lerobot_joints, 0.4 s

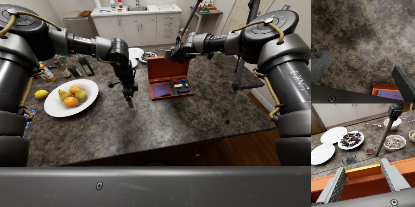R joints 103 11 -125 73 -25 -29 -39, 818 -97 225, 87 14 -47, 16 -99 0, 63. L joints 105 17 -117 101 -65 10 84, 520 139 111, 0 -1 -100, 100 3 0, 110. Torso joints 926. Base. Head 0 54. Camera 123 0 602, 59 0 -81, 0 -100 0
{"right_j1.pos": 103.3, "right_j2.pos": 11.1, "right_j3.pos": -125.3, "right_j4.pos": 72.9, "right_j5.pos": -25.4, "right_j6.pos": -29.4, "right_j7.pos": -38.8, "right_grip.pos": 58, "left_j1.pos": 105.3, "left_j2.pos": 16.6, "left_j3.pos": -117.2, "left_j4.pos": 100.6, "left_j5.pos": -64.8, "left_j6.pos": 10.4, "left_j7.pos": 84.5, "left_grip.pos": 100, "t1.pos": 926.3, "forward.pos": 0.0, "left.pos": 0.0, "turn_left.pos": 0.0, "pan.pos": -0.1, "tilt.pos": 54.1}

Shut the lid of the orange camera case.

{"right_j1.pos": 104.2, "right_j2.pos": 12.3, "right_j3.pos": -124.8, "right_j4.pos": 76.1, "right_j5.pos": -26.8, "right_j6.pos": -30.6, "right_j7.pos": -37.8, "right_grip.pos": 45, "left_j1.pos": 105.3, "left_j2.pos": 16.7, "left_j3.pos": -117.1, "left_j4.pos": 100.8, "left_j5.pos": -64.8, "left_j6.pos": 10.3, "left_j7.pos": 84.7, "left_grip.pos": 100, "t1.pos": 926.4, "forward.pos": -0.1, "left.pos": 0.0, "turn_left.pos": 0.0, "pan.pos": -0.1, "tilt.pos": 54.1}
